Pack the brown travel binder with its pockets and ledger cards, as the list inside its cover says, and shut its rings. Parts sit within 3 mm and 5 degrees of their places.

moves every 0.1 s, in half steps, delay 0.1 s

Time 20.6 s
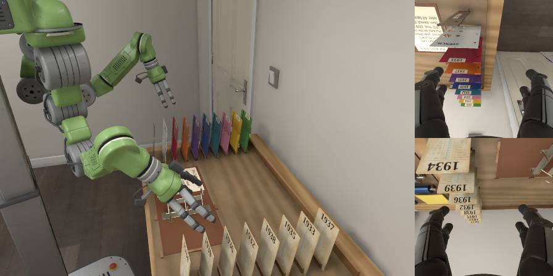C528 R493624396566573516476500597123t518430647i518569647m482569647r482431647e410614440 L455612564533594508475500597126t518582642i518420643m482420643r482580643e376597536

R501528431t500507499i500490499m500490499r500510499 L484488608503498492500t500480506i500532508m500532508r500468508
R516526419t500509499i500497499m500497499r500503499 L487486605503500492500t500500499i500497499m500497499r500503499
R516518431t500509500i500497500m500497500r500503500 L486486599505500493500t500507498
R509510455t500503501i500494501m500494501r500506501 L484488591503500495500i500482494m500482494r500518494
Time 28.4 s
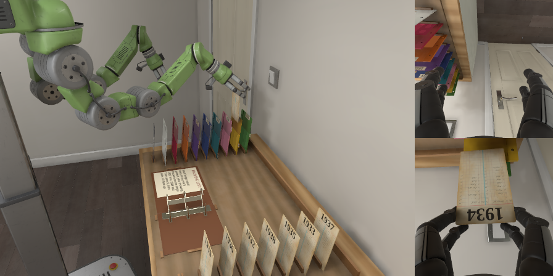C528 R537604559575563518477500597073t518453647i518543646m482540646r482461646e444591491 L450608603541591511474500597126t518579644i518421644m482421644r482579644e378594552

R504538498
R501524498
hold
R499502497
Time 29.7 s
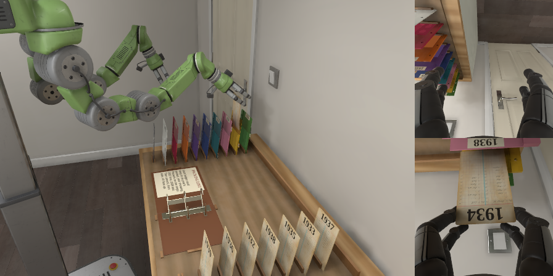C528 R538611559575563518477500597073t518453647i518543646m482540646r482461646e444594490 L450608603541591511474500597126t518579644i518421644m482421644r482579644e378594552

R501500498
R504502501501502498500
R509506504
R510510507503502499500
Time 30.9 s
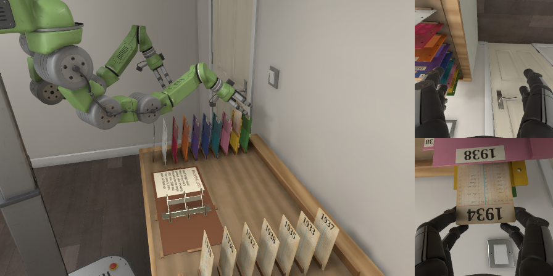C528 R541623561576562518479498598073t518453647i518543646m482540646r482461646e444596491 L450608603541591511474500597126t518579644i518421644m482421644r482579644e378594552

R499522497
R498514496
R499504497
hold
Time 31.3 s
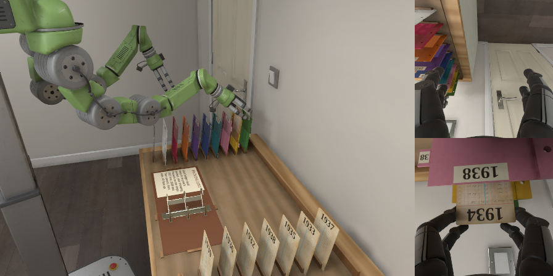C528 R541628561576562518479498598073t518453647i518543646m482540646r482461646e444598490 L450608603541591511474500597126t518579644i518421644m482421644r482579644e378594552

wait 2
Rt500501500i500499500
Rt500499500i500500501
Ri500501500m500501500r500499500
Rt500498500i500502500m500502500r500498500
Rt500498500i500502500m500503500r500497500
Rt500497500i500503500m500504500r500496500
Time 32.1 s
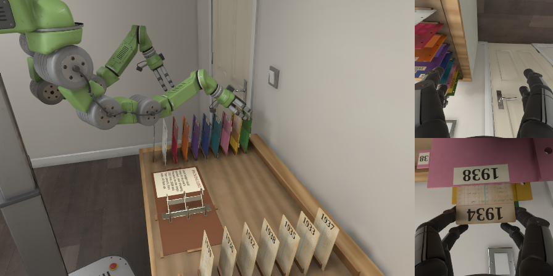C528 R541628561576562518478498598077t518451647i518545646m482541646r482460646e444598490 L450608603541591511474500597126t518579644i518421644m482421644r482579644e378594552

Rt500492500i500509500m500512500r500487500
Ri500509500m500512500r500486500
Rt500497500i500507500
hold
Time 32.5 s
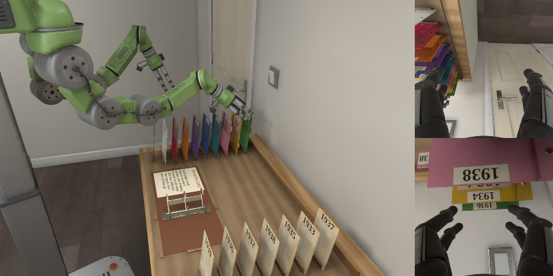C528 R541628561576562518478498598093t518444647i518553647m482552647r482448646e444598490 L450608603541591511474500597126t518579644i518421644m482421644r482579644e378594552

Rm500502500
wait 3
R498494496
R499486494
R502476482
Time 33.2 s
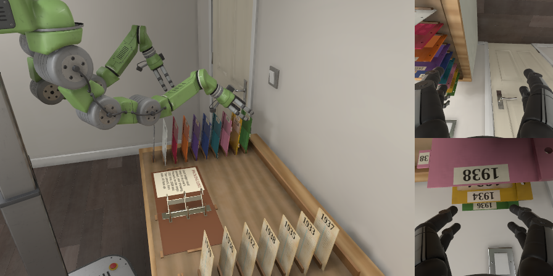C528 R541628561576562518478498598094t518445647i518555647m482555647r482445646e444598490 L450608603541591511474500597126t518579644i518421644m482421644r482579644e378594552

R508466464
R513466439
R520466414
R519474397
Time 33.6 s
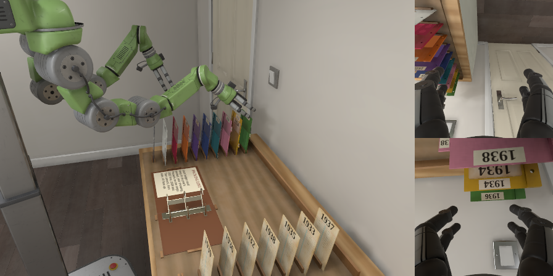C528 R542622554576562518478498598094t518445647i518555647m482555647r482445646e444599486 L450608603541591511474500597126t518579644i518421644m482421644r482579644e378594552

R516478392
R505486390
R495496390499500502500
R485502391498500503500
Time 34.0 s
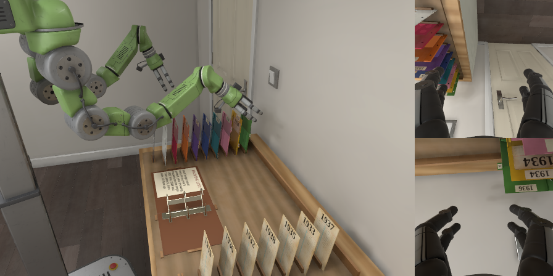C528 R546618532576562518478498598094t518445647i518555647m482555647r482445646e441604474 L450608603541591511474500597126t518579644i518421644m482421644r482579644e378594552

R479504389
R476506389499502504500
R477508388498502506500
R482508388
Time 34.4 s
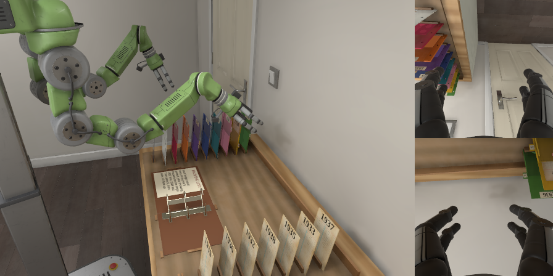C528 R542619510575564518478498598094t518445647i518555647m482555647r482445646e434609461 L450608603541591511474500597126t518579644i518421644m482421644r482579644e378594552

R488508390498500503500
R499508391498500503500
R511506391498500503500
R515508389498500503500
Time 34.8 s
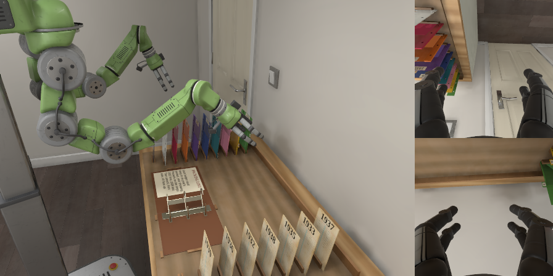C528 R539620487573566518478499597094t518445647i518555647m482555647r482445646e428612452 L450608603541591511474500597126t518579644i518421644m482421644r482579644e378594552

R512506390498500503500
R508506389498500503500
R503504389
R496504388499502502500
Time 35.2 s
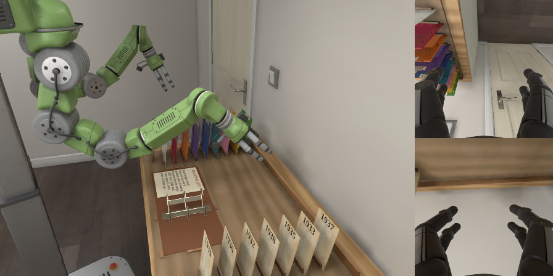C528 R542622464571568517477499597094t518445647i518555647m482555647r482445646e428612446 L450608603541591511474500597126t518579644i518421644m482421644r482579644e378594552

R489504388499502504500
R481504390
R473502390499500502500
R464504396499500502500
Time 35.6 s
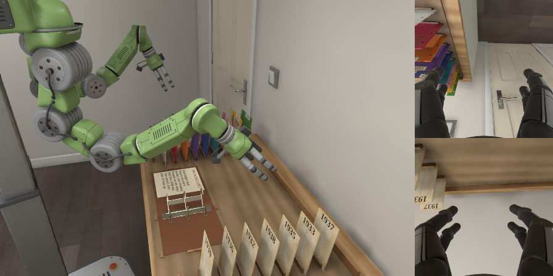C528 R541623440570570517477499597094t518445647i518555647m482555647r482445646e427611441 L450608603541591511474500597126t518579644i518421644m482421644r482579644e378594552

R457504400498500503500
R443504413
R426504428498500503500
R412504440
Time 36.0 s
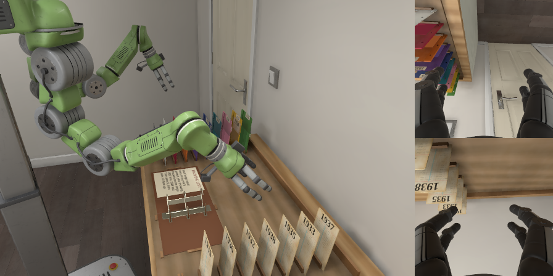C528 R532624420569571517477499597094t518445647i518555647m482555647r482445646e424611437 L450608603541591511474500597126t518579644i518421644m482421644r482579644e378594552

R402504448498500503500
R403504451
R410506448
R431510438501500503500
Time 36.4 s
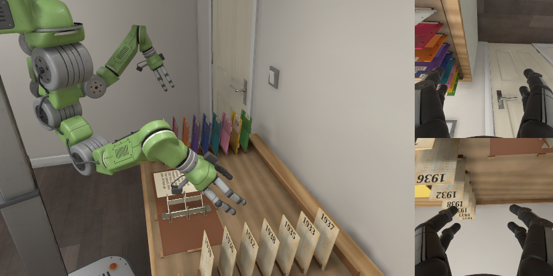C528 R513625408568572516477500597094t518445647i518555647m482555647r482445646e414612439 L450608603541591511474500597126t518579644i518421644m482421644r482579644e378594552

R461516425
R490522416
R508526411499500502500
R514522422
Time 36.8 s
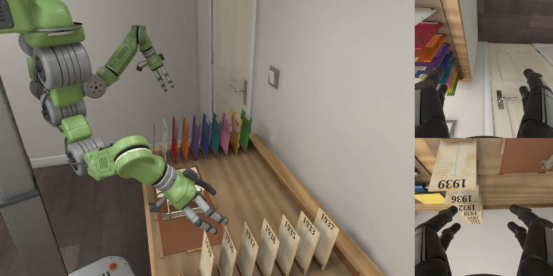C528 R503628393567572517476499597094t518445647i518555647m482555647r482445646e414612436 L450608603541591511474500597126t518579644i518421644m482421644r482579644e378594552

R513514446
R506506470
hold
hold
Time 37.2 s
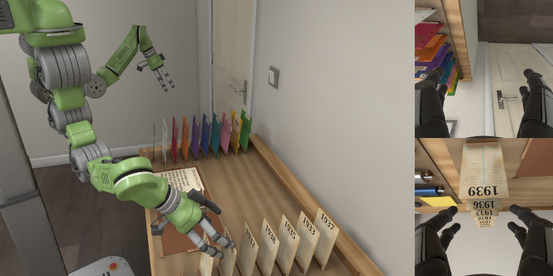C528 R506632381566573517476499597094t518445647i518555647m482555647r482445646e419611428 L450608602540591511474500597126t518579644i518421644m482421644r482579644e378594552

hold
hold
hold
hold
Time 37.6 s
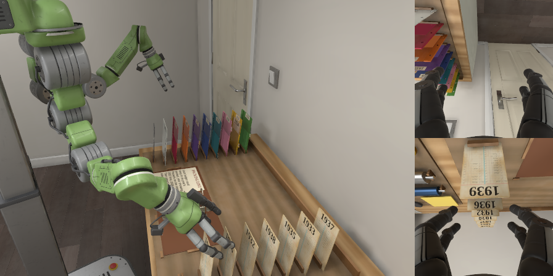C528 R506632381567573516476500597094t518445647i518555647m482555647r482445646e419611428 L450608603541591511474500597126t518579644i518421644m482421644r482579644e378594552

R499500502
hold
hold
hold
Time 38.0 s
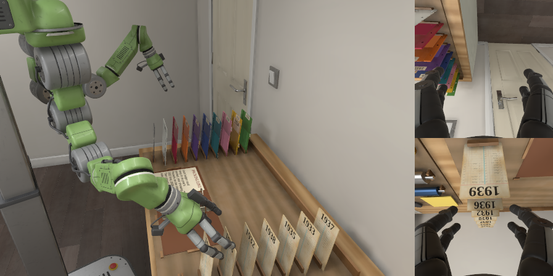C528 R506632381566573516477500597094t518445647i518555647m482555647r482445646e419611428 L450608602541591511474500597126t518579644i518421644m482421644r482579644e378594552

R496506499t500503500i500497500m500497500r500504500
R496514499
R496524499
R496530499t500501500i500500501m500499500r500500501
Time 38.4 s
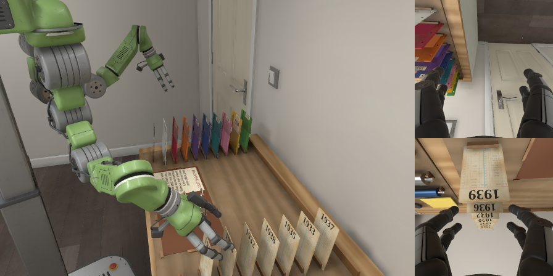C528 R506634381566573516476500597089t518447647i518552647m482553646r482448646e419612428 L450608603541591511474500597126t518579644i518421644m482421644r482579644e378594552

R494536501499502502500t500499500i500501500m500501500r500499500
R494534501t500499500r500499500
R494524501
R496514499
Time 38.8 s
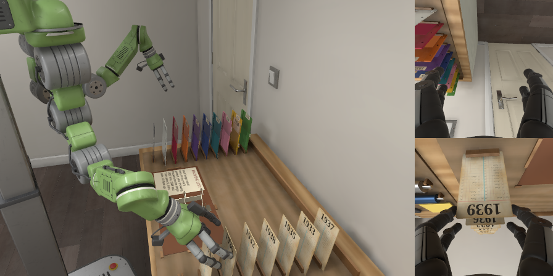C528 R506642381566574515477500597090t518447647i518553647m482553647r482447646e418614430 L450608603541591511474500597126t518579644i518421644m482421644r482579644e378594552

R496506499
hold
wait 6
R497496501t500506500i500494500m500494500r500505500
Ri500490500m500490500
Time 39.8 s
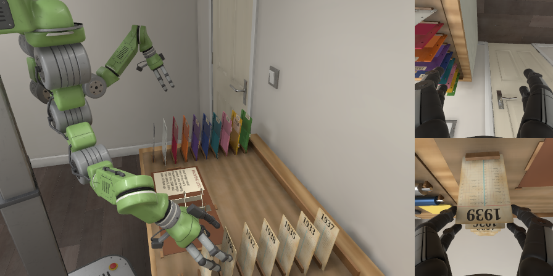C528 R505643381566574515477500597090t518447647i518553647m482553647r482447646e417615430 L450608603541591511474500597126t518579644i518421644m482421644r482579644e378594552

Ri500495500m500495500r500505500
Ri500495500m500495500r500505500
Ri500497500m500497500r500505500
Rt500502500r500504500
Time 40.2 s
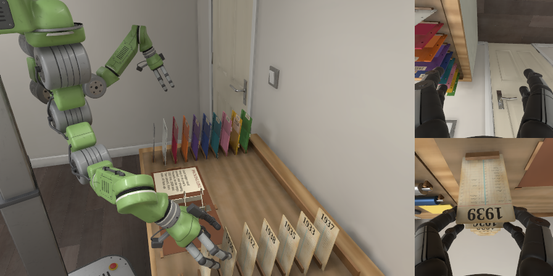C528 R505643381566574515477500597077t518452647i518546647m482546647r482453646e417615430 L450608603541591511474500597126t518579644i518421644m482421644r482579644e378594552

Rt500503500
Rt500501500i500497500m500497500r500502500
R498496499
R500488500
R501474503
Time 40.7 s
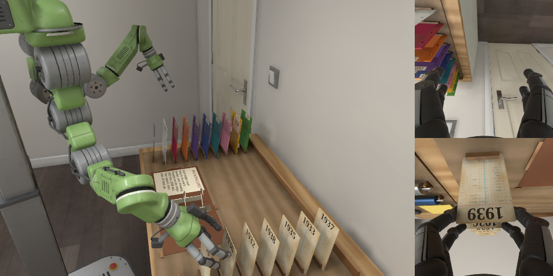C528 R505643381566574515477500597075t518453647i518544647m482542647r482457646e417615430 L450608603541591511474500597126t518579644i518421644m482421644r482579644e378594552

R502456508
R500438517
R501420527
R500408539
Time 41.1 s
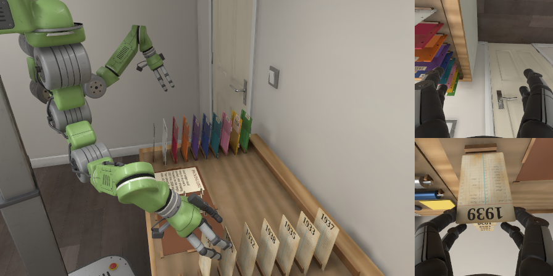C528 R506635383566574515478500597075t518453647i518544647m482541647r482457646e418612430 L450608602540591511474500597126t518579644i518421644m482421644r482579644e378594552

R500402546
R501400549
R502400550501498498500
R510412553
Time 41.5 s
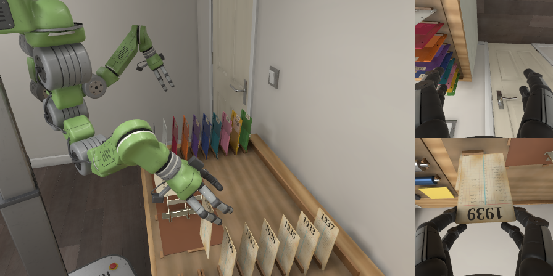C528 R507615392566574515478500598075t518453647i518544647m482541647r482458646e419606431 L450608603540591511474500597126t518579644i518421644m482421644r482579644e378594552

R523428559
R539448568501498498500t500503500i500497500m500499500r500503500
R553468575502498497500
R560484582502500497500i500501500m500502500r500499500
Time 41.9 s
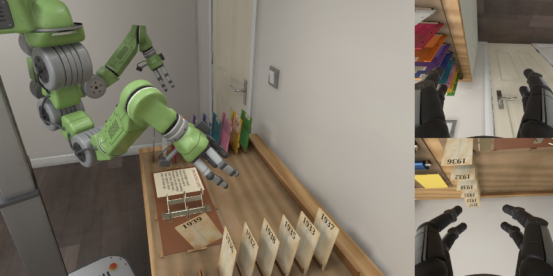C528 R512600404566573515477500597072t518454647i518542647m482541647r482458646e422601432 L450608603541591511474500597126t518579644i518421644m482421644r482579644e378594552

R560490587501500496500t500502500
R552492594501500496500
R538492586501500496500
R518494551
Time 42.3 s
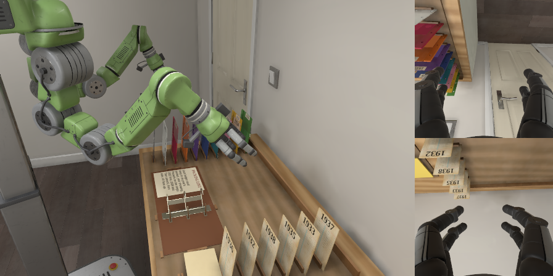C528 R524597422568572516477500597069t518456647i518542647m482542647r482458646e427601436 L450608603540591511474500597126t518579644i518421644m482421644r482579644e378594552

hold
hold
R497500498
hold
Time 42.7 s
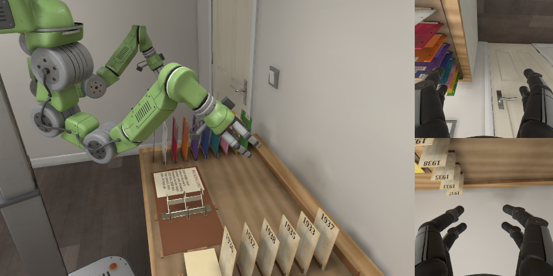C528 R527597429569571516477501597069t518457647i518542647m482543647r482457646e427601437 L450608603541591511474500597126t518579644i518421644m482421644r482579644e378594552

R498500499t500498500i500503500m500503500r500497500
R503502495502504501500t500492500i500509500m500509500r500491500
R510506490502510504500t500487500i500514500m500514500r500486500
R522514481504518508500t500486500i500515500m500515500r500486500
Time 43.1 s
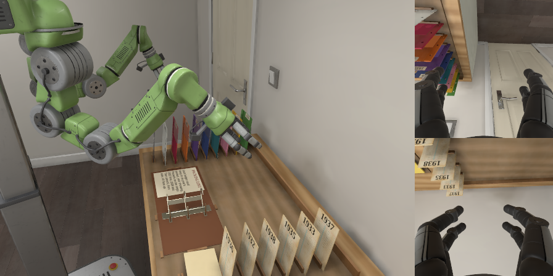C528 R528597429569571515478500598075t518454647i518545647m482546647r482454647e428602437 L450608603541591511474500597126t518579644i518421644m482421644r482579644e378594552

R532522474508526510500m500510500
R539528468508530513500r500495500
R535530466508534513500
R523530470508534513500
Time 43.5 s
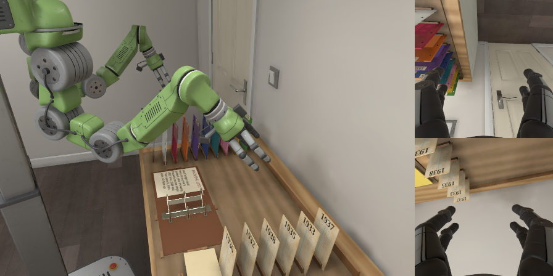C528 R534602424565576508495494600103t518441647i518560647m482560647r482441647e433600436 L450608603541591511474500597126t518579644i518421644m482421644r482579644e378594552

R507530476508534513500
R489530480509534516500
R479528485509534516500
R470528487508534513500
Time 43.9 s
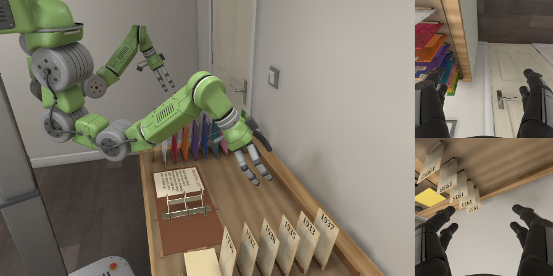C528 R537609418557582498520489597104t518440647i518560647m482560647r482440647e437598436 L450608603540591511474500597126t518579644i518421644m482421644r482579644e378594552

R467530487508534513500
R467530487510534514500
R467530487509532516500
R464532485509532516500
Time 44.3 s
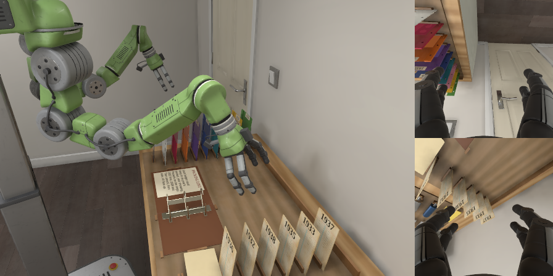C528 R530615415548587490545485588104t518440647i518560647m482560647r482440647e435598437 L450608603541591511474500597126t518579644i518421644m482421644r482579644e378594552

R461530486509534516500
R459530486510534514500
R459530486510532514500
R459530486509532516500
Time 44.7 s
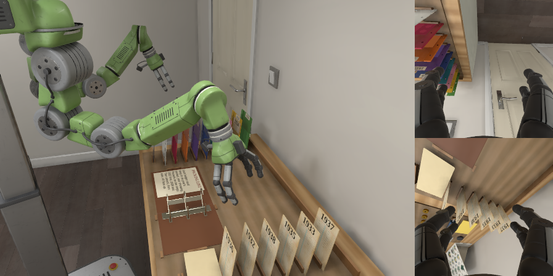C528 R523622412535593486566486574104t518440647i518560647m482560647r482440647e433597438 L450608603540591511474500597126t518579644i518421644m482421644r482579644e378594552

R456530487509534516500e494502501
R451532486509534516500e490508500
R446532487509534516500e484508501
R438530492509534516500e478508504
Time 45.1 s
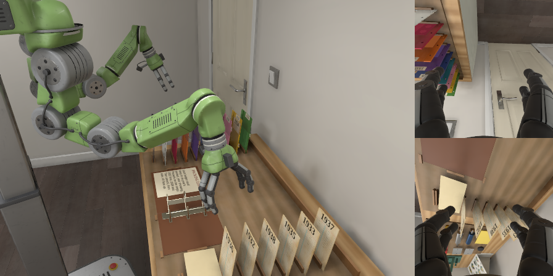C528 R513629409522597486583490555104t518440647i518560647m482560647r482440647e431597437 L450608603540591511474500597126t518579644i518421644m482421644r482579644e378595552

R431532494510534514500e469508506
R428536495510532514500e468510505
R434540494508528513500e471510504
R450556488505522511500e479520503
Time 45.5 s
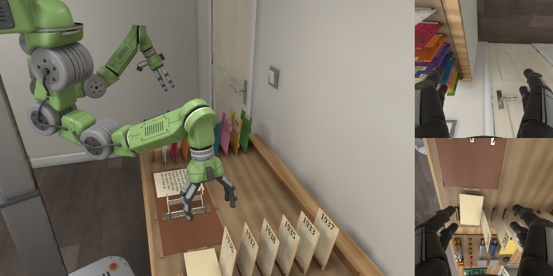C528 R500637408509599489594495533104t518440647i518560647m482560647r482440647e425599438 L450608603541591511474500597126t518579644i518421644m482421644r482579644e378594552

R470572480504514508500
R488584472502508504500
R500582471
R503564478
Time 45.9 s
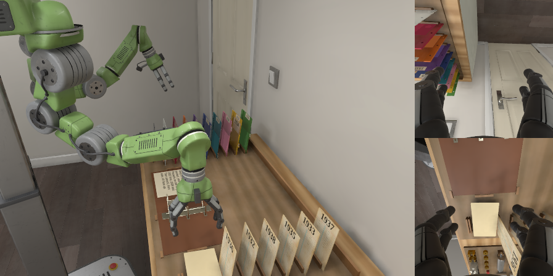C528 R492651404502600492598500521104t518440647i518560647m482560647r482440647e422604438 L450608603541591511474500597126t518579644i518421644m482421644r482579644e378595552

R500540486
R498518492
R498504499
hold
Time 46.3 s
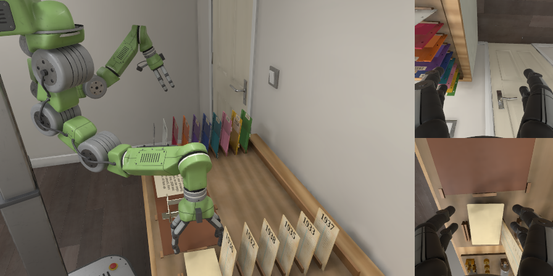C528 R493661401502600492598500521104t518440647i518560647m482560647r482440647e422608437 L450608602541591511474500597126t518579644i518421644m482421644r482579644e378595552

R499498502500500500500
R498498499
hold
hold
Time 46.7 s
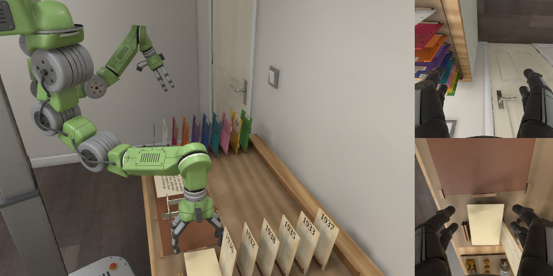C528 R493661401502600491598500521104t518440647i518560647m482560647r482440647e422608437 L450608603541591511474500597126t518579644i518421644m482421644r482579644e378595552

hold
hold
R496500499
hold
hold
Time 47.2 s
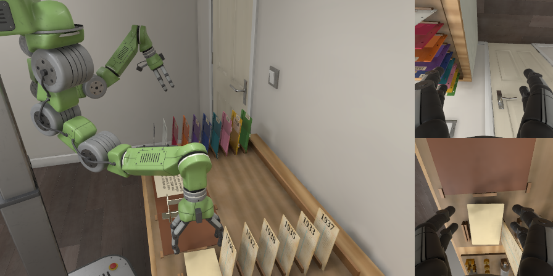C528 R493661401502600491598500521104t518440647i518560647m482560647r482440647e422608437 L450608603541591511474500597126t518579644i518421644m482421644r482579644e378595552

hold
R500502500
R502508497
R505516493500502500500
R506524492499502502500
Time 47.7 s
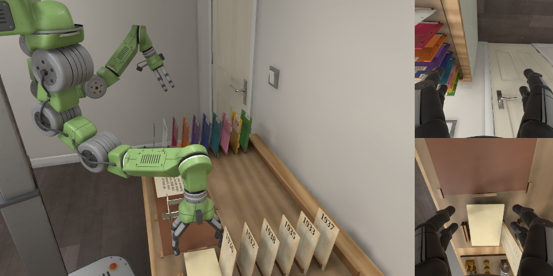C528 R493662400502600491598500521104t518440647i518560647m482560647r482440647e422609437 L450608603541591511474500597126t518579644i518421644m482421644r482579644e378595552

R506528492499502502500
R505530493
R502528494
R498526496
